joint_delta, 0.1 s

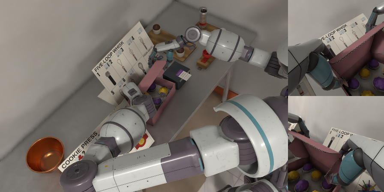R joints 53 17 -47 84 81 -52 -17, 695 163 986, -16 51 -84, 54 76 36, 30, tips 22 23 153, 22 93 155, 9 54 93. L joints 82 80 -103 130 5 -53 102, 573 352 992, 34 -8 -94, -92 -21 -32, 30, tips 21 -23 153, 22 -92 155, 9 -54 93. Torso joints 557. Base. Camera -251 564 2159, 56 -18 -81, -43 -90 -10

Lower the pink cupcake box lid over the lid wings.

R483506504504506510482499t502501499i499500499m500499500 L482487487509439459526499t501499500i500499500m500500500 B500500500
